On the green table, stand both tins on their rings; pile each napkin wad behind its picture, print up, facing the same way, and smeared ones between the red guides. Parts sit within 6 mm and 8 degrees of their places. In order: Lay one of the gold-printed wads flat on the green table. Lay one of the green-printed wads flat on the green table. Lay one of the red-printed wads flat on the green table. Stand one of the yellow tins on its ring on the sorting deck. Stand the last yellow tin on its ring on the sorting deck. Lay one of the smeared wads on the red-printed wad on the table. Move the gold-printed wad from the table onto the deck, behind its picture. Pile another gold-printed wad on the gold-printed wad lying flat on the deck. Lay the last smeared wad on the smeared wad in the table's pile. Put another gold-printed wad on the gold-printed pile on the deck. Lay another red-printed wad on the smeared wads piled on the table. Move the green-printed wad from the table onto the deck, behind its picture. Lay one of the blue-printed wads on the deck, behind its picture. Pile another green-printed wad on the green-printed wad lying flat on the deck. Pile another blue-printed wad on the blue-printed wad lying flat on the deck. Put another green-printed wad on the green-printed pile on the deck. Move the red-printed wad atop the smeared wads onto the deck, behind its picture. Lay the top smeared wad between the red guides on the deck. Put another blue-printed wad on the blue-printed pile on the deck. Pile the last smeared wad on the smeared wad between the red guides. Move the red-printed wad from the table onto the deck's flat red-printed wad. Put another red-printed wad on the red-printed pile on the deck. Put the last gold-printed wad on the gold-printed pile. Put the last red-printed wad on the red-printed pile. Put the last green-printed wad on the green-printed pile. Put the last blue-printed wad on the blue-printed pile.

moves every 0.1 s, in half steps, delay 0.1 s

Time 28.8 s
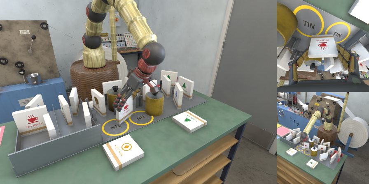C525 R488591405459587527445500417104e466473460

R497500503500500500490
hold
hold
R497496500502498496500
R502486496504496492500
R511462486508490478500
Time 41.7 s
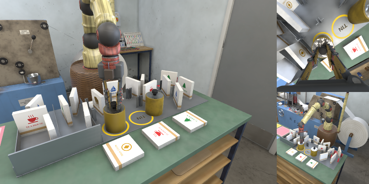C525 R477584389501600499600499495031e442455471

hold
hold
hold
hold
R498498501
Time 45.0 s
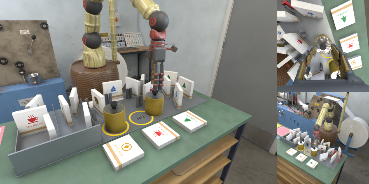C525 R524575423501600499522499403065e460451488

R497534503500500500460
R497514503500500500460
R496500501
R496498501499500498460
R497496500499500498460
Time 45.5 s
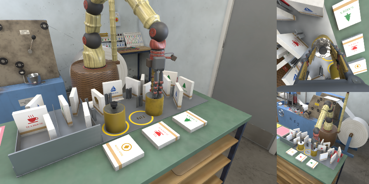C525 R523584423500600500522500403053e463455486

R498496501500500500460
R498496501502500499465
hold
R497498500500500500500
hold
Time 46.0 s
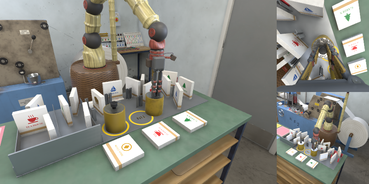C525 R523584423501600500522500403028e462454486

hold
R493486495500502500500
R486474489500504500500
R462460469500508500500
R441452453499512498500
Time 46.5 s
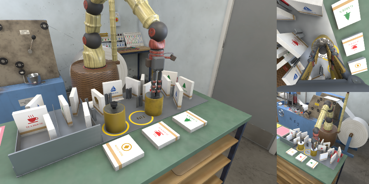C525 R522583422500600500521500402028e462454486

R428456445499516498500
R433472449500516500500
R455486464500510500500
R478492482498504501500
R493490495498502501500
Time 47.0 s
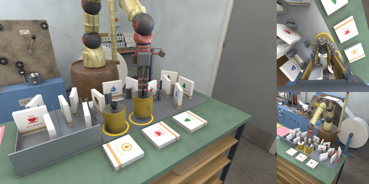C525 R507576410501600500509500400028e454452482

hold
hold
hold
hold
hold
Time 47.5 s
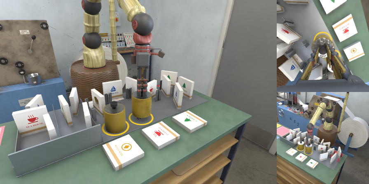C525 R506576409500600500508500400028e453452482

R496492501
hold
R494490499
hold
hold
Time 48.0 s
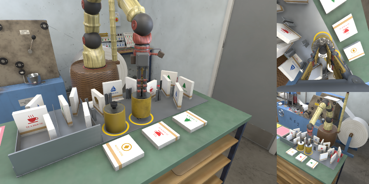C525 R506576409500600500508500400028e453452482

hold
R498494504
R498498504499500498500
R498506504
R497514503
R497520500
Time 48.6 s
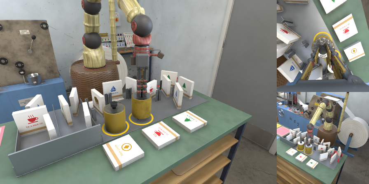C525 R506578409501600499508499400028e453452482

R497524500500500500537
R497514500
R497500503
hold
hold
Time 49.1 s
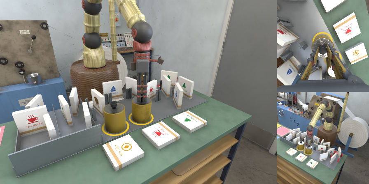C525 R506583409501600499508499400033e455454480

hold
R497500500
hold
hold
hold
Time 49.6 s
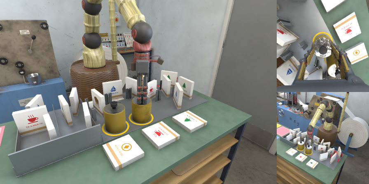C525 R506584409501600499508499400065e455454480

R497486503
R496472501502500499500
R487448503502496496500
R469436507505492493540
R432454514513480484540
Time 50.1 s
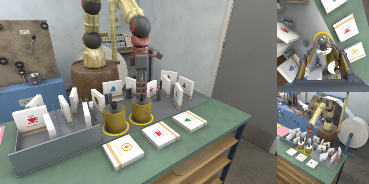C525 R505576409503600500510500401065e453452482

R397486519520470474540
R374506520521464465540
R367512520520462461540
R364514526518460459540
R365514527517462458540
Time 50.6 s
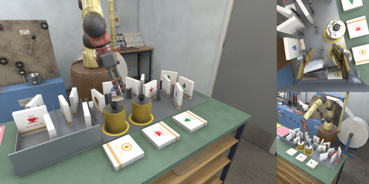C525 R475575414528594520541507409077e434447482

R378512524514466460540
R400510519509472467540
R437506515506482479534
R470504511504492492500
R492500506502496499500
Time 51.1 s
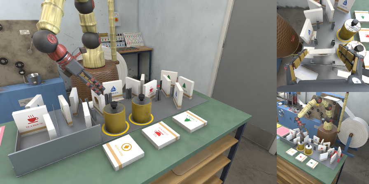C525 R449578418547580537563498422120e417453473

hold
hold
hold
hold
hold
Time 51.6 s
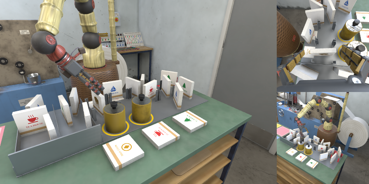C525 R449578419547580538564499423132e416453472

R502498506
hold
hold
R501496502
hold
hold
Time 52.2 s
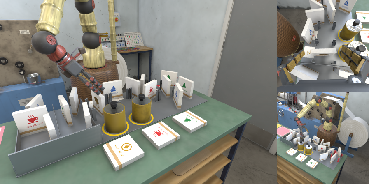C525 R449578419547580538564499423132e416453472

R501502502
R501510502500502500500
R501530502
R501550502
R501560502
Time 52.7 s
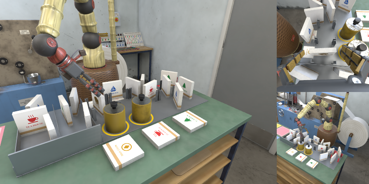C525 R449581418547580537563499422132e416455470

R501558504500500500460
R501538504500500500460
R500516503498500501460
R500502503
hold
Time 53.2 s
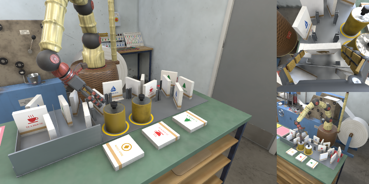C525 R449594418547580538563500423132e416462463

R501498502499500498460
R501498502500500500460
R500498503500500500460
R500498503500500500490
R501498504500500500490
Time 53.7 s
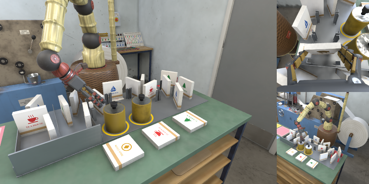C525 R449594418547580538563499423112e416462463

R503498503500500500490
R503500503498500501490
R500500503498500501490
R500498503500500500490
hold
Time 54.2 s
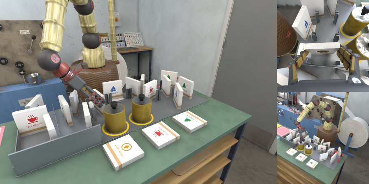C525 R449594418547580538563499423106e416462463

R501500504500500500490
R501500504498500501490
R501500504498500501490
hold
R501496504
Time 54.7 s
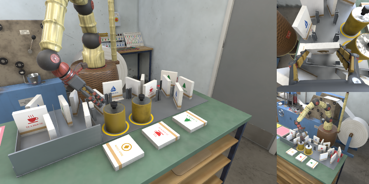C525 R449594418547580538563499423104e416462463

R501490504
R503466503
R501434502
R509400498498500504500
R521374494495500509500
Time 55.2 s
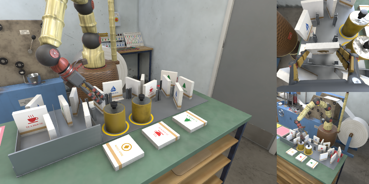C525 R449587418547580537563499422103e416457467

R549360481488500520500
R583362463478502533500
R609386450470502545500
R618422446467502548500
R618470446465502546500
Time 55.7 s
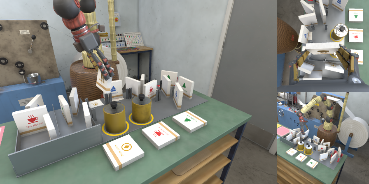C525 R466554411525594522562502421103e427442487

R615510445464502547500
R614548446464502547500
R614582446461502547500
R609598450464500545500
R598592456466500541500
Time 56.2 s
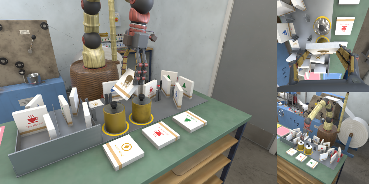C525 R498559396480598491557504418103e454451481

R587580458468500536500
R573574464471500531500
R566572467474500529500
R563570467477498529500
R553572473480498526500
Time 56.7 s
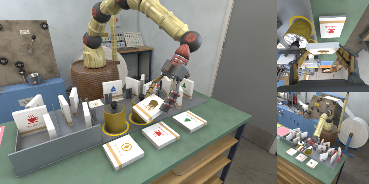C525 R522581385450580468555501416103e485481471

R538574480484498518500
R517558489490498510500
R500532497
R492512499
R492502499500500500500
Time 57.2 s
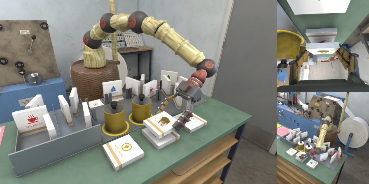C525 R533597380439567459555500417103e499506469

hold
Re493560503
hold
hold
R494496502
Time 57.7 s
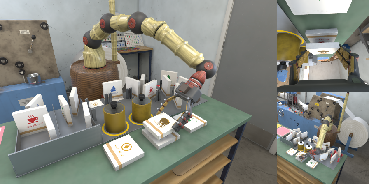C525 R533597380439567459555500417103e499507468

R493496501
R493496501
hold
R496496501
hold
hold
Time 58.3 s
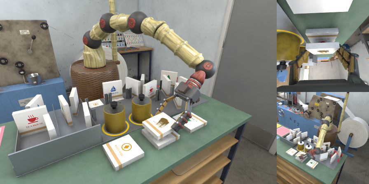C525 R532597380439567459555500417103e499506468

R497500503
R498506504500500497500
R498518504
R497528503500500500529
R496524501
R497512500
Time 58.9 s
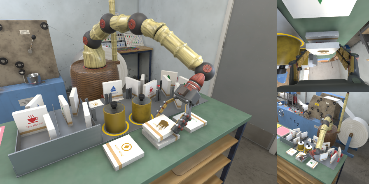C525 R532602380439568459555499417103e499509468

hold
R495498504
hold
hold
hold
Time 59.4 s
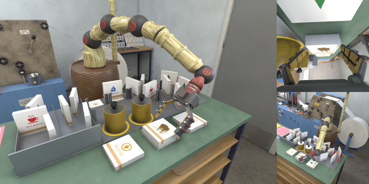C525 R532604380439568459555499417130e500510468

hold
R493484498504496499500
R485470494510492500500
R469444484523480497500
R453430477539468497500
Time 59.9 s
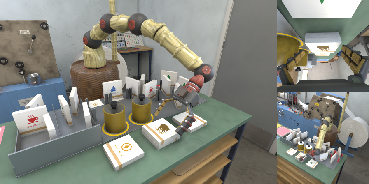C525 R531601379440569460558502418132e498507467

R439436462549454494500
R429464457556446490500
R426482457555440489500
R429488457551438487500
R430490459546436486500
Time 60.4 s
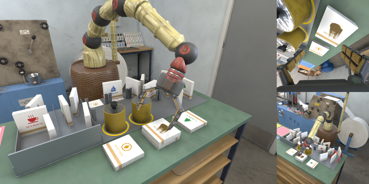C525 R515590370460587472587527459132e479485461

R429490457542434482500
R429496457538432480500
R429504457532432476500
R435532465528438477500
R446552469521448478500
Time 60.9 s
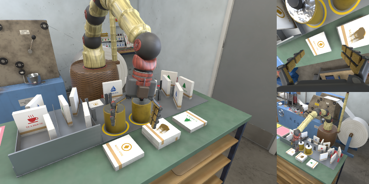C525 R497589358488599491595515528132e460480451

R465550479511464486500
R482528491504482492500
R494506502500494497500
hold
hold
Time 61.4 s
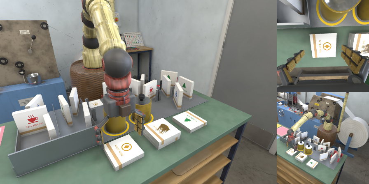C525 R489599352501600500583499555132e452487443

hold
hold
hold
R500496503
R503496503
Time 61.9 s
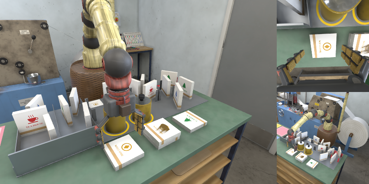C525 R489599352501600500583500555132e452487443

hold
hold
hold
R501500504
R501508504
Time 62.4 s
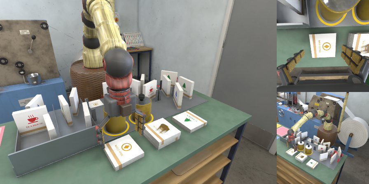C525 R489599352501600500583500555132e453487443

R501524504
R500538503
R500546503
R498544501500498500460
R500528503499498498460
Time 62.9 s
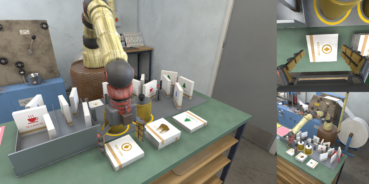C525 R490609353500600500583500555132e454491441

R500510503499500498460
hold
hold
R498498501500500500460
R498498501500500500460
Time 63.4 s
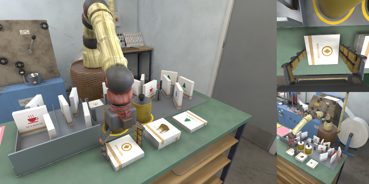C525 R490612353501600500583499555117e454493440

R500498503500500500460
R500498503500500500490
R500500503500500500490
R500500503500500500490
R500500503500500500490
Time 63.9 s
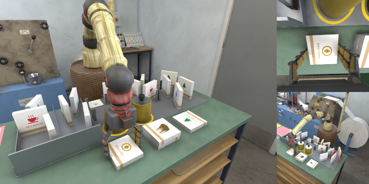C525 R490611353501600500583499555105e454494440

R498500504500500500490
R498494504500500500490
R498482504
R498454501500500500490
R498422501500500500490
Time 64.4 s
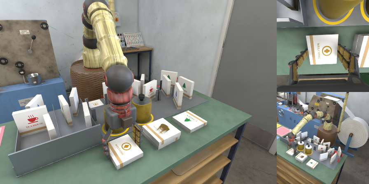C525 R490611353501600500583499555104e454493440

R500390503500500500490
R498372504
R497364505500504500500
R493376513501508502500
R482406535501522502500
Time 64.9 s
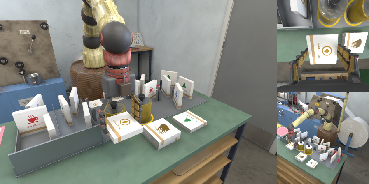C525 R489579353501600499584499554103e451478447

R468440559503540500500
R452470590502558499500
R442484609500572500500
R436494618501576502500
R438496614503576500500
